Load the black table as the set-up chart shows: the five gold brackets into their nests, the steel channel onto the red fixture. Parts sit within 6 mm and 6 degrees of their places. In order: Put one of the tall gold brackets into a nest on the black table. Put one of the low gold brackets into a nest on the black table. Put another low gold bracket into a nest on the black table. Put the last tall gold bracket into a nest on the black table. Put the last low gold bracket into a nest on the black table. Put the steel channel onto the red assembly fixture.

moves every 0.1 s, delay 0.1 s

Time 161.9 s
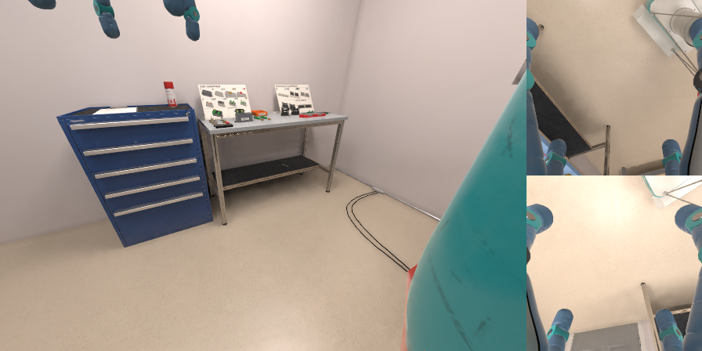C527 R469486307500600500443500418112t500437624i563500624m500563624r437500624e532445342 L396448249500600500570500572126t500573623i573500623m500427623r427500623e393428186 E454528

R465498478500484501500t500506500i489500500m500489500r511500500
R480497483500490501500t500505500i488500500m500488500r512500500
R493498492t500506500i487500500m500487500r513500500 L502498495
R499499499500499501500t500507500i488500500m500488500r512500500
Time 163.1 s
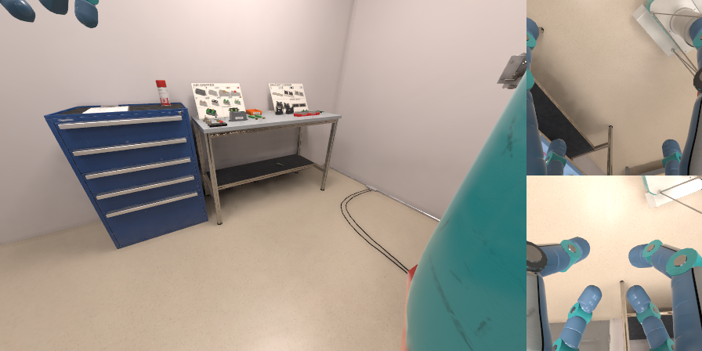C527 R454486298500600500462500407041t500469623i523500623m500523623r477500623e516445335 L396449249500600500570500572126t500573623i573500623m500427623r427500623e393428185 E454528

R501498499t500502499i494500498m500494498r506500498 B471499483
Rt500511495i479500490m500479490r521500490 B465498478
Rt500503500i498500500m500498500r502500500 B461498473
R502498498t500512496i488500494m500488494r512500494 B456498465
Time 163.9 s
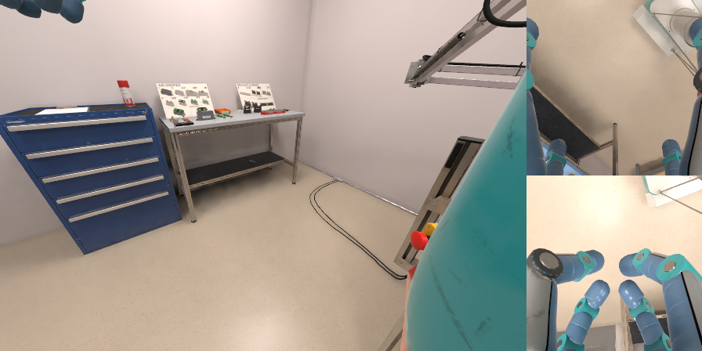C527 R454486298500600500462500407023t500480623i516500622m500516623r484500622e514445336 L396449249500600500570500572126t500573623i573500623m500427623r427500623e391428186 E454528

B437498435
B434498432
B431499428
L501499500 B428499425
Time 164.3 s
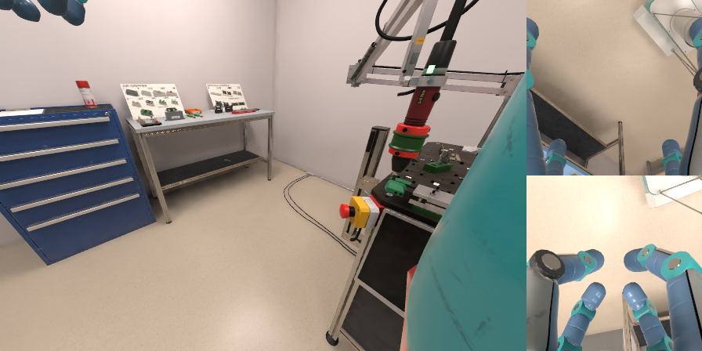C527 R454486298500600500462500407026t500480623i519500623m500519623r481500623e512445337 L396449249500600500570500572126t500573623i573500623m500427623r427500623e391428186 E454528

B427499426
B425498424
B424498422
B424499421
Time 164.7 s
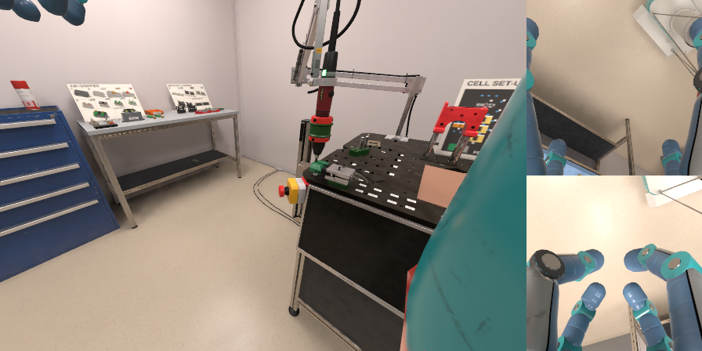C527 R454486298499600500462500407026t500480623i519500623m500519623r481500623e517445335 L396448250500600500570500572126t500573623i573500623m500427623r427500623e393428186 E454528

B425499420
B425498421
B426498421
B427498422
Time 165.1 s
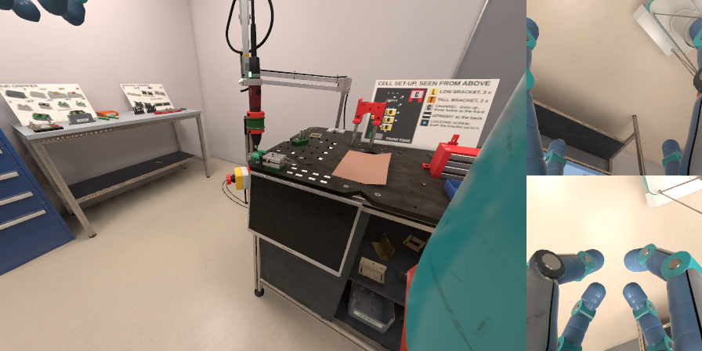C527 R454486298500600500462500407026t500480623i519500623m500519623r481500623e512445337 L396449250500600500570500572126t500573623i573500623m500427623r427500623e391428187 E454528

B429498422
B431498423
B434497425
B438497427
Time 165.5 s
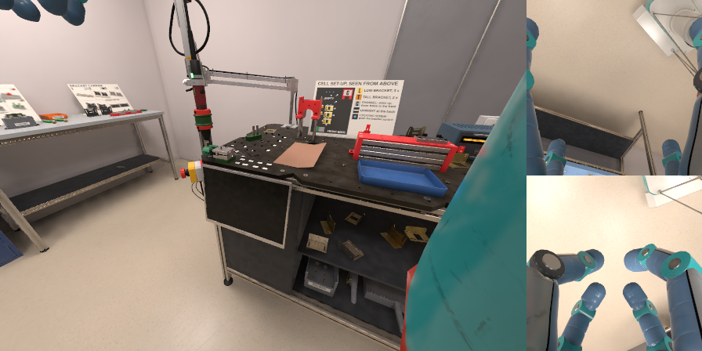C527 R454486298499600500462500407026t500480623i519500623m500519623r481500623e512445337 L396448250500600500570500572126t500573623i573500623m500427623r427500623e391428187 E454528

B441497429
L499499500 B445497431
B448497434
B452496437
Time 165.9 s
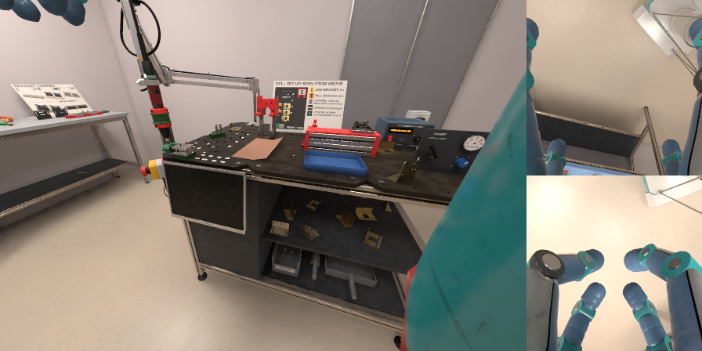C527 R454486298499600500462500407026t500480623i519500623m500519623r481500623e513445337 L396448249500600500570500572126t500573623i573500623m500427623r427500623e391428187 E454528

B457496440
B461496443
B466495446
B471495450
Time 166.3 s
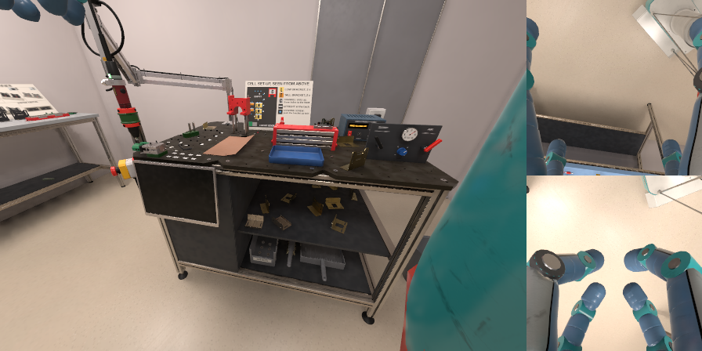C527 R454486298499600500462500407026t500480623i519500623m500519623r481500623e514445336 L396449249500600500570500572126t500573623i573500623m500427623r427500623e392428186 E454528

B476494454
L500498499 B481494458
B487493462
B493493470
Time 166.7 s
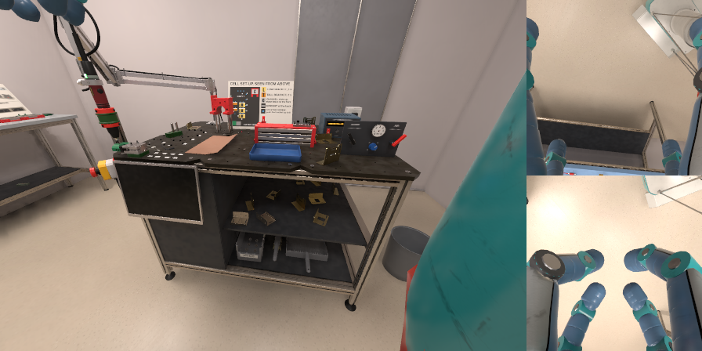C527 R454486298500600500462500407026t500480623i519500623m500519623r481500623e517445335 L396448249500600500570500572126t500573623i573500623m500427623r427500623e393428186 E454528

hold
L499500500
R499498498 L499499498
hold
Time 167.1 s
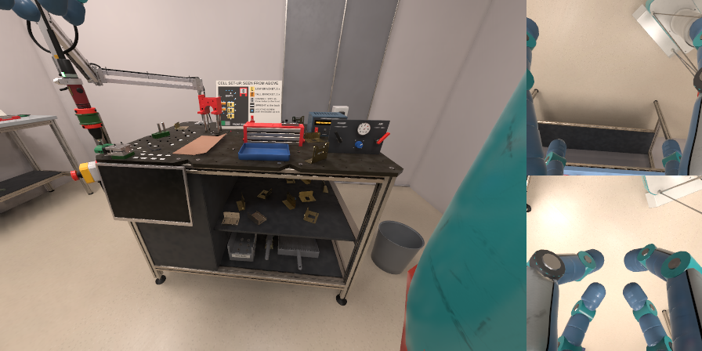C527 R454486298500600500462500407026t500480623i519500623m500519623r481500623e517445334 L396449249500600499570500572126t500573623i573500623m500427623r427500623e393428186 E454528

hold
hold
hold
R500499500
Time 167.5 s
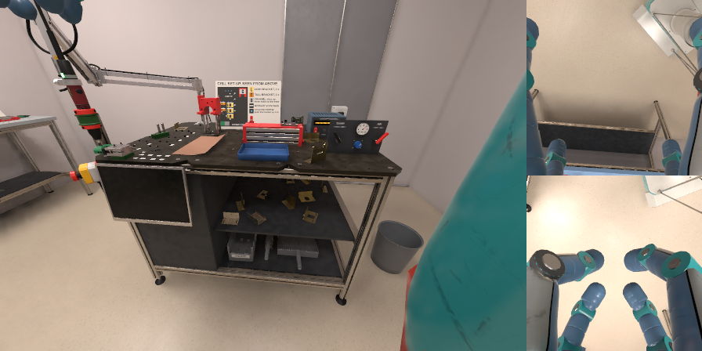C527 R454486298500600500462500407026t500480623i519500623m500519623r481500623e516445334 L396448249500600500570500572126t500573623i573500623m500427623r427500623e393428186 E454528

hold
hold
R512504511500498500500 L503505499506500495500e497502486 B500500500
R524509524500496500500 L506512499511500489500e492507474
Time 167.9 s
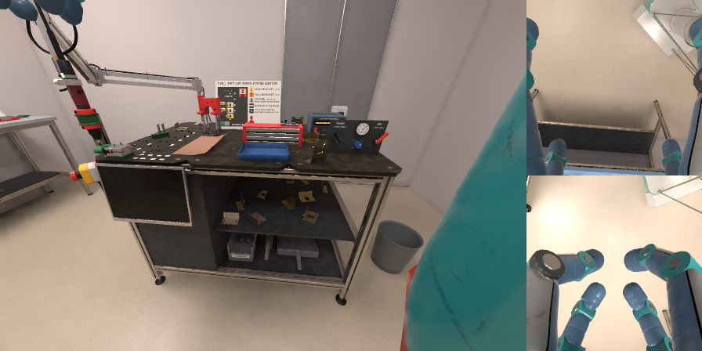C527 R454486298500600500463500407026t500480623i519500623m500519623r481500623e516445334 L396449249501600501570499572126t500573623i573500623m500427623r427500623e393428186 E454528

R533511532500495500500 L508515498514500486500e489514471
R535512535500494500500 L507515499514500486500
R535514537500493500500 L506515499514500486500
R535514536500493500500 L507514499514500486500
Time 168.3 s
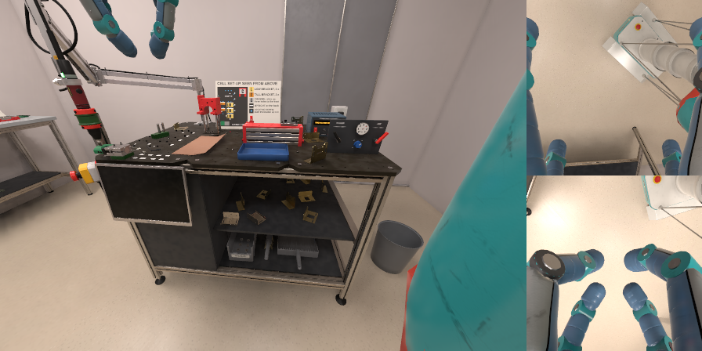C527 R468492313499600500470500405026t500480623i519500623m500519623r481500623e531449342 L399456249520596520567472569126t500573623i573500623m500427623r427500623e389433175 E454528

R536513536500493500500 L507515498514500487500
R537513536500494500500 L507515498514500487500
R536513536500494500500 L507515498514500486500
R535514536500494499500 L507515499514500486500
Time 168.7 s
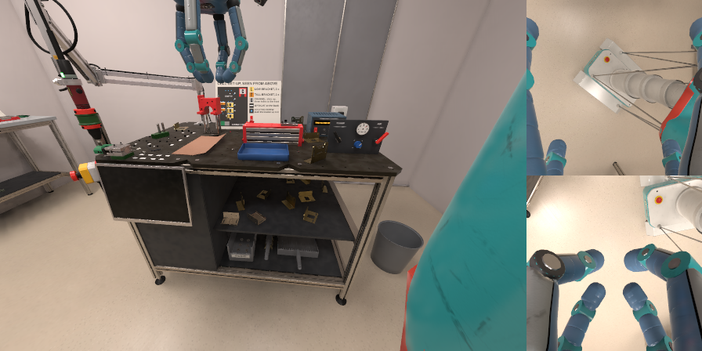C527 R483499329499600500480499402026t500480623i519500623m500519623r481500623e551454347 L403463250538584539559446560126t500573623i573500623m500427623r427500623e385442163 E454528

R535513536500493500500 L506515499514500487500
R535513536501493500500 L506516498514500487500
R536513536501494500500 L507516498514500486500
R535514536500494500500 L507516499514501486500
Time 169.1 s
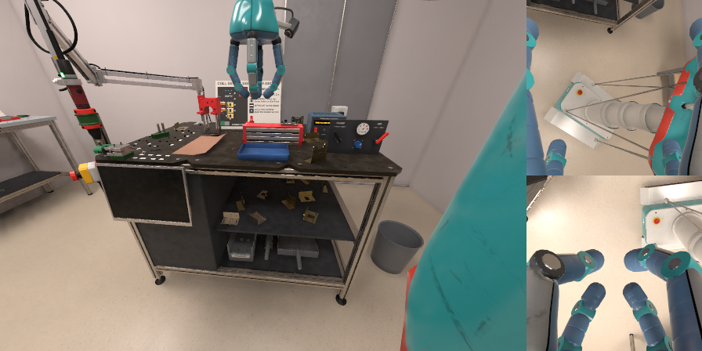C527 R499505344500600500490500401026t500480623i519500623m500519623r481500623e570458347 L406470250553565554546424546126t500573623i573500623m500427623r427500623e384451152 E454528

R535513537500493500500 L507516500514501487500
R535513537500493500500 L507516500514500487500
R535513537500494500500 L507516499513500486500
R535513536501494500500e521496490 L507516499513500486500
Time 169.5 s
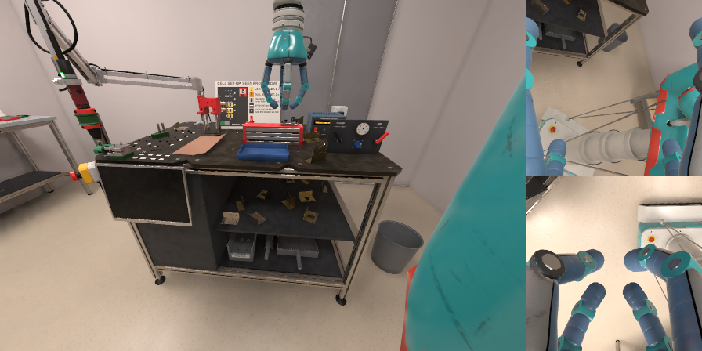C527 R514512361500600499499499400026t500480623i519500623m500519623r481500623e584458343 L409477250564541565529409529126t500573623i573500623m500427623r427500623e385459145 E454528

R535513537501493500500 L507516500514500486500
R535513537500493500500 L507516500514500487500
R534514536500494500500 L507517500514500487500
R532512535501494501500 L507515500513500488500
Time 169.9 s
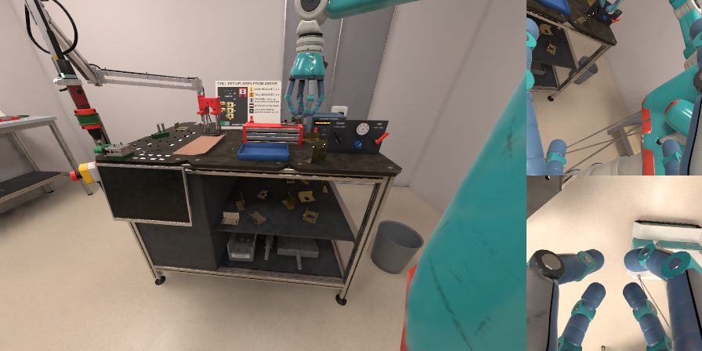C527 R529519376500600499509499400026t500480623i519500623m500519623r481500623e591458339 L412484250570514570510401510126t500573623i573500623m500427623r427500623e385471142 E454528

R528510530501495500500 L504509499508500492500
R523508523501496500500 L502502499503500497500
R513504513
R505500504500499500500
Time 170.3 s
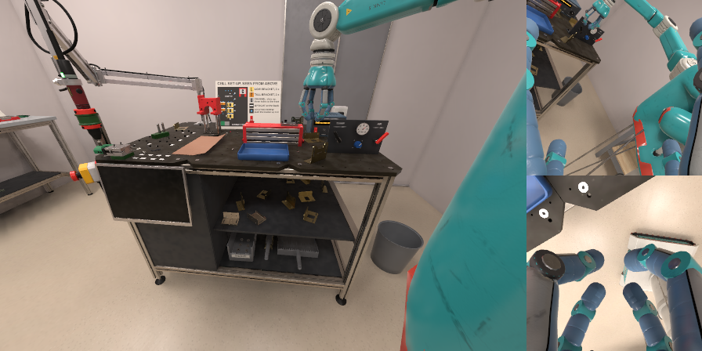C527 R540524388500600500516500401026t500480623i519500623m500519623r481500623e593460338 L414487250570500571500400500126t500573623i573500623m500427623r427500623e385481141 E454528

hold
hold
hold
hold
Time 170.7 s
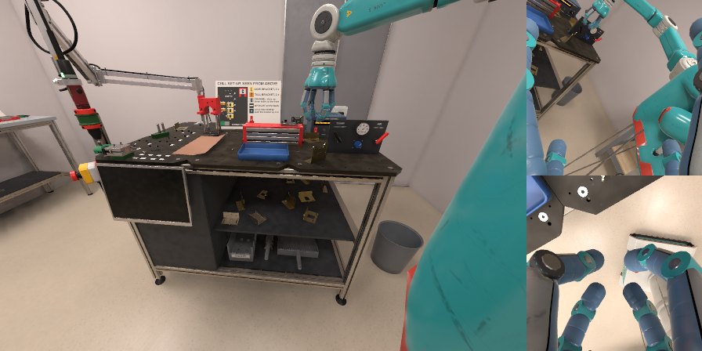C527 R541524389500600500516500401026t500480623i519500623m500519623r481500623e593460338 L414487250570500571500400500126t500573623i573500623m500427623r427500623e385481141 E454528

R500497499 L501497499
R500496499
R501497499
hold
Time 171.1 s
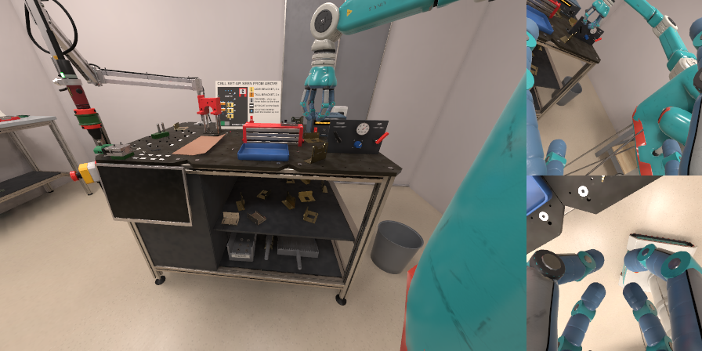C527 R541523388500600500516500401026t500480623i519500623m500519623r481500623e593460338 L414487250570500571500400500126t500573623i573500623m500427623r427500623e385480141 E454528

hold
L501498500
B504500497
B514500488
B528499476
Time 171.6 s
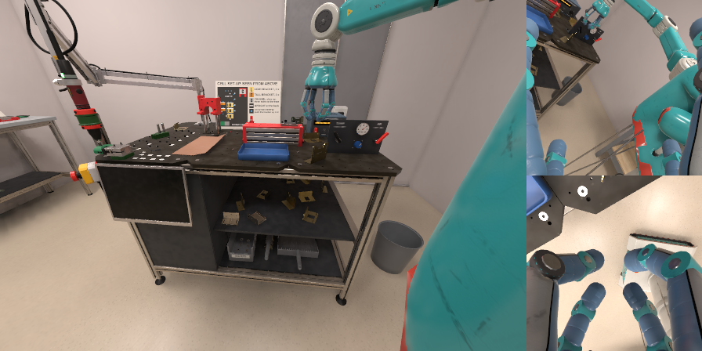C527 R541523388500600500516500401026t500480623i519500623m500519623r481500623e593460338 L414487250570500571500400500126t500573623i573500623m500427623r427500623e385481141 E454528

R499500502 B541499467
B551499460
B557499453
R501498500 B558497452
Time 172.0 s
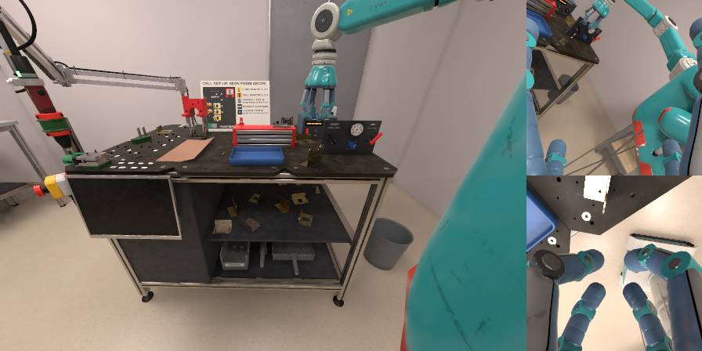C527 R541523388500600500516500401026t500480623i519500623m500519623r481500623e593460338 L414487250570500571500400500126t500573623i573500623m500427623r427500623e385480141 E454528

B554497457
R502499500 B547496468
L502498498 B535495484
R501497499 L502498497 B520494500
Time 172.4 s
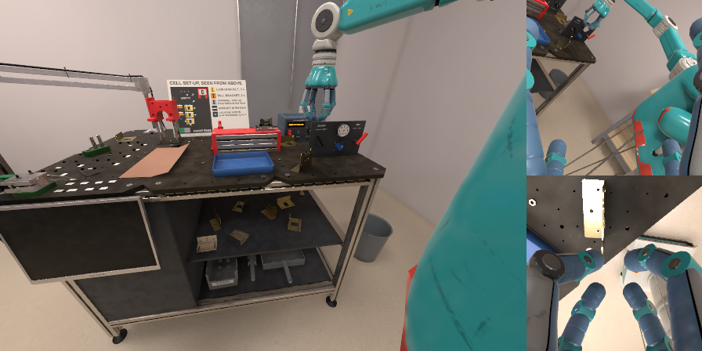C527 R541523388500600500516500401026t500480623i519500623m500519623r481500623e594459338 L414487250571500571500400500126t500573623i573500623m500427623r427500623e382480145 E454528

R501497497
hold
hold
hold
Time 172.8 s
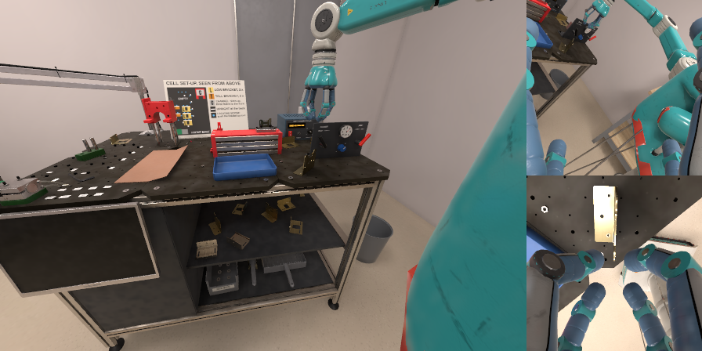C527 R541523388500600500516500401026t500480623i519500623m500519623r481500623e593460338 L414487250570500571500400500126t500573623i573500623m500427623r427500623e385480141 E454528

hold
hold
hold
R501498500
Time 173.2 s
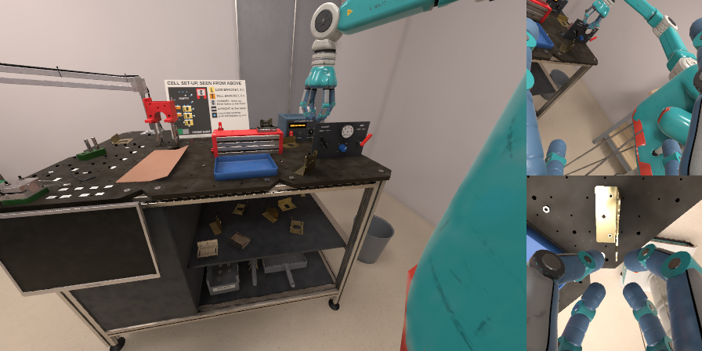C527 R541523388500600500516500401026t500480623i519500623m500519623r481500623e593460338 L414487250570500571500400500126t500573623i573500623m500427623r427500623e385480141 E454528

hold
hold
R502510499500501500500 B500500500
R504521499500502500500
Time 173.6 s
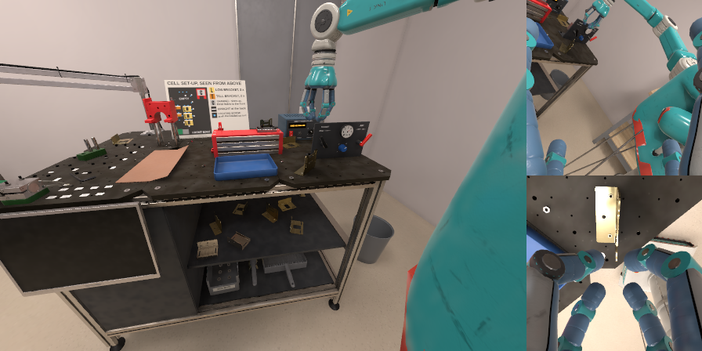C527 R541523388500600500516500401026t500480623i519500623m500519623r481500623e593460338 L414487250570500571500400500126t500573623i573500623m500427623r427500623e385480141 E454528

R504525500500503500500
R503521499
R502512498500501500500
hold
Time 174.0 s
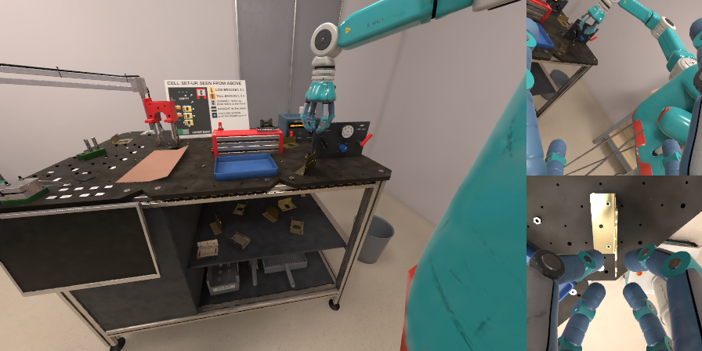C527 R542533388500600500513500401026t500480623i519500623m500519623r481500623e593462339 L414487250570500571500400500126t500573623i573500623m500427623r427500623e385480141 E454528

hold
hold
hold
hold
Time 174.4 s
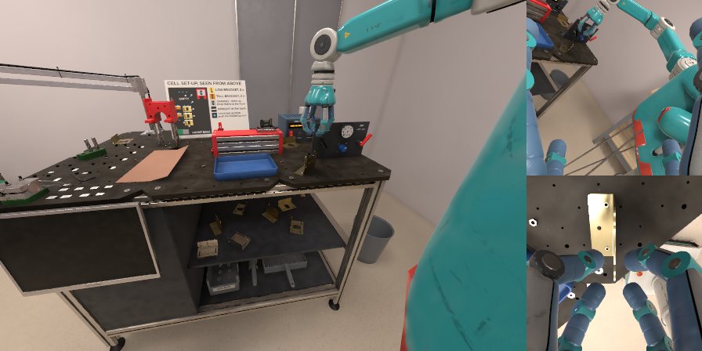C527 R542534388500600500513500401026t500480623i519500623m500519623r481500623e593463339 L414487250570500571500400500126t500573623i573500623m500427623r427500623e385480141 E454528

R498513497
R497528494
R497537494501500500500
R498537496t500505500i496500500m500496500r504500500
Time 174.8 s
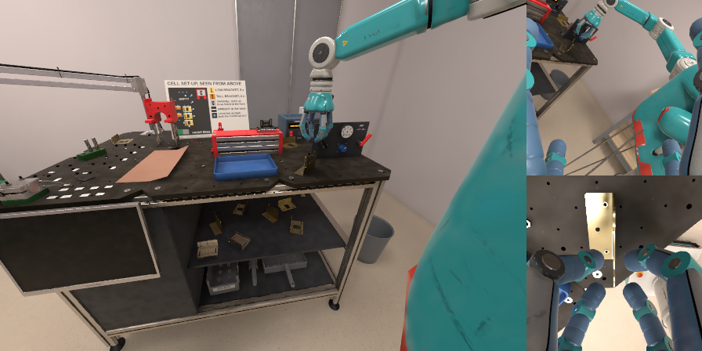C527 R541540387500600500513500401026t500480623i519500623m500519623r481500623e592465340 L414487250570500571500400500126t500573623i573500623m500427623r427500623e385480141 E454528

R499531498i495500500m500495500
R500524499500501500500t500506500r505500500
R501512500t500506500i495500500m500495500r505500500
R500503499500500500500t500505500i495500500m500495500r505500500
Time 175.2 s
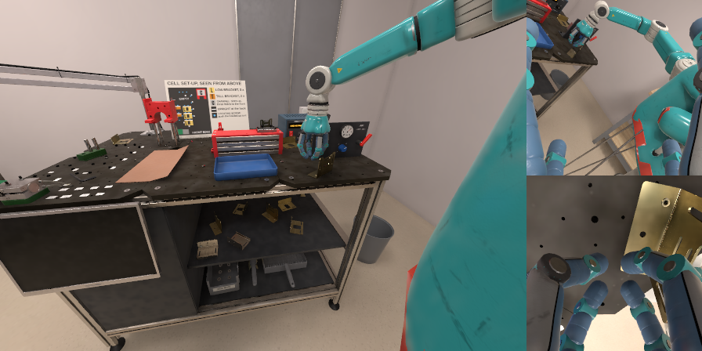C527 R541555386500600500512500401018t500485623i516500623m500516623r484500623e590471341 L414487250570500571500400500126t500573623i573500623m500427623r427500623e385480141 E454528

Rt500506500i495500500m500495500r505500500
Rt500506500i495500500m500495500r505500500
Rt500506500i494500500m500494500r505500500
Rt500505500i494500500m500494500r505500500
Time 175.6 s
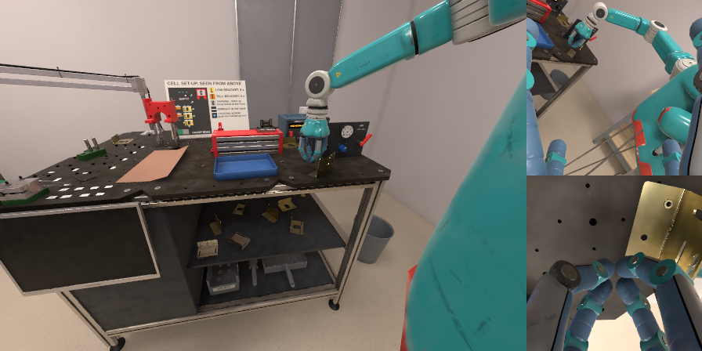C527 R541556386500600500512500401006t500492624i511500623m500511623r489500623e590472341 L414487250570500571500400500126t500573623i573500623m500427623r427500623e385480141 E454528

R500492500t500492499i505500499m500506499r495500499
R501477500t500487499i511500499m500512499r490500499
R503462499500501500500r490500499
R509455496500505500500m500508500
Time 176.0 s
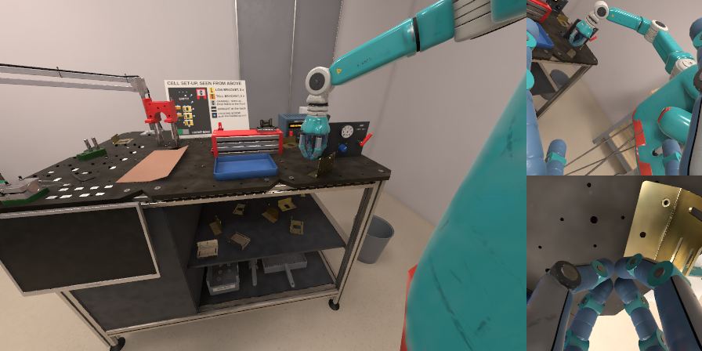C527 R541552386500600500512500401010t500488623i512500623m500512623r488500623e591470341 L414487250570500571500400500126t500573623i573500623m500427623r427500623e385480141 E454528

R517454494500509500500t500497500
R526458492500511500500
R527471492499510500500
R520494494499507500500
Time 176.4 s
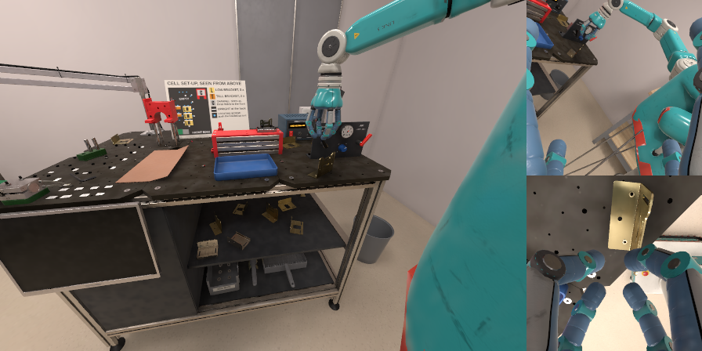C527 R546536385500600501503501400025t500481623i520500623m500519623r481500623e598460335 L414487250570500571500400500126t500573623i573500623m500427623r427500623e385480141 E454528

R511509497500504500500
R505508499
hold
hold
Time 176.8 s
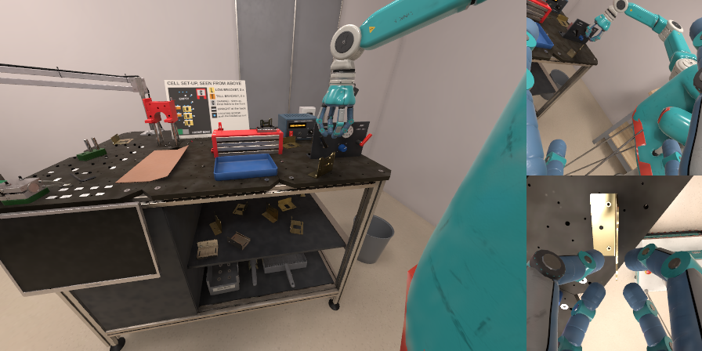C527 R553534382500600500494500400026t500480623i520500623m500520623r481500623e601457332 L414487250570500571500400500126t500573623i573500623m500427623r427500623e385480141 E454528

hold
R498514497
R496529494
R497537494499501500500
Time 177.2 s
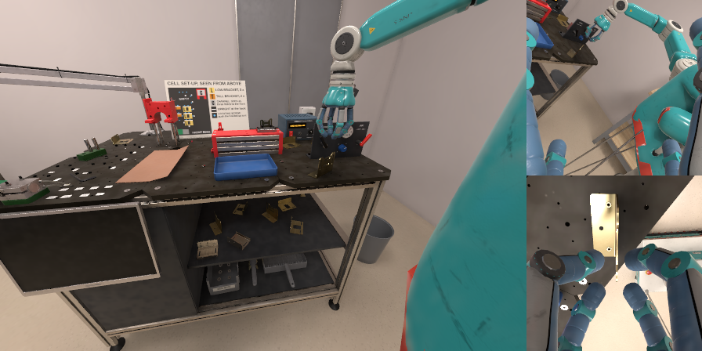C527 R553535382500600501494501400026t500480623i520500623m500520623r481500623e601458333 L414487250570500571500400500126t500573623i573500623m500427623r427500623e385480141 E454528

R498537495t500505500i495500500m500496500r504500500
R499532498r505500500
R500524499t500505500i494500500m500496500
R501513500t500505500i494500500m500495500r505500500
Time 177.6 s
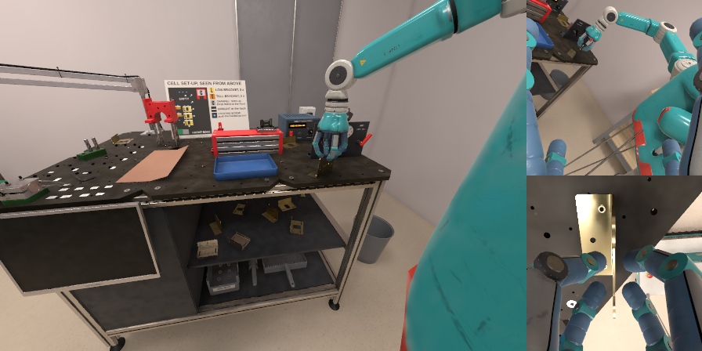C527 R551552380500600499493499400021t500484623i517500624m500517623r483500623e599464336 L414487250570500571500400500126t500573623i573500623m500427623r427500623e385480141 E454528

Rt500505500i494500500m500495500r505500500
Rt500505500i494500500m500495500r505500500
Rt500505500i494500500m500495500r505500500
Rt500505500i494500499m500495500r505500500
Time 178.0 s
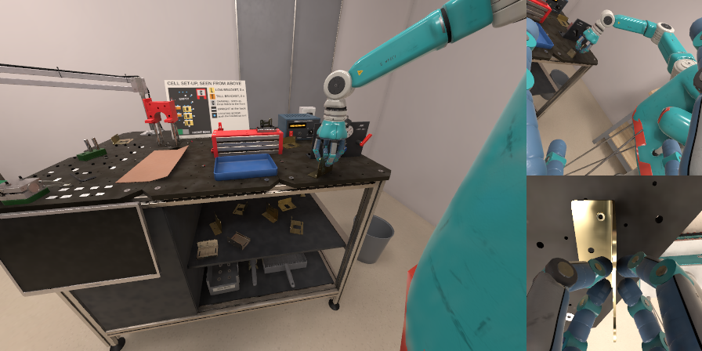C527 R552556380500600500493500400010t500489623i511500624m500513623r488500623e598466337 L414487250570500571500400500126t500573623i573500623m500427623r427500623e385480141 E454528

R500498499t500501500i497500499m500495500r506500500
Rt500500499i499500499m500494500r504500500
Rt500513492i481500488m500484490r517500489
R500490500t500526481i466500471m500469473r532500472
